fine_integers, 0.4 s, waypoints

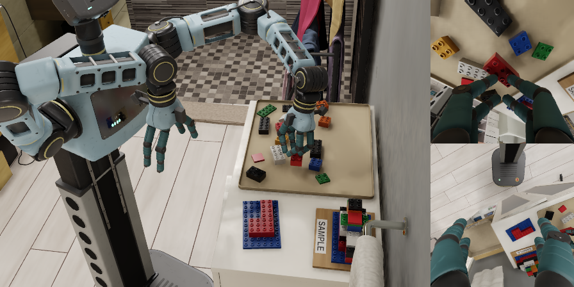R 338 -84 285, 0 0 -100, 0 100 0, 112, tips 19 -66 131, 19 66 131, -19 66 131, -19 -66 131. L 480 248 78, -11 -24 -97, 91 -41 0, 14, tips 19 15 131, 19 -15 131, -19 -10 129, -19 8 129. Base. Camera 984 -759 1062, -47 61 -64, 83 55 -8
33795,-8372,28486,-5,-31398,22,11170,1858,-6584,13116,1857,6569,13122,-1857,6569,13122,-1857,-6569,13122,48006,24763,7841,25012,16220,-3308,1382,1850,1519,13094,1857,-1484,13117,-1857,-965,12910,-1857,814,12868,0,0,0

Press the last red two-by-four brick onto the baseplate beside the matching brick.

33832,-8424,28466,-5,-31406,5,11170,1858,-6583,13117,1857,6567,13123,-1857,6567,13123,-1857,-6567,13123,47324,14969,9699,24263,17212,-3213,0,1850,1049,12959,1857,-800,12899,-1857,-991,12908,-1857,867,12961,1,-7,-4
